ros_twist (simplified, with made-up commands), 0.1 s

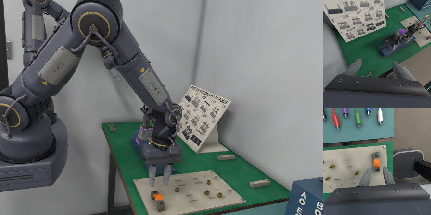R 433 -322 76, 0 1 -100, -100 3 0, 35. L 451 284 298, 47 -33 -82, -57 -82 0, 92. Base. Camera 152 -910 484, 39 88 -25, 92 -38 10

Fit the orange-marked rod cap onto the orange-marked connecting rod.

right_twist: {linear: {x: -0.001, y: -0.019, z: -0.035}, angular: {x: 0.00, y: 0.00, z: 0.00}}
right_gripper: {position: 0.035}
left_twist: {linear: {x: 0.000, y: 0.000, z: 0.000}, angular: {x: 0.00, y: 0.00, z: 0.00}}
left_gripper: {position: 0.092}
cmd_vel: {linear: {x: 0.000, y: 0.000}, angular: {z: 0.00}}
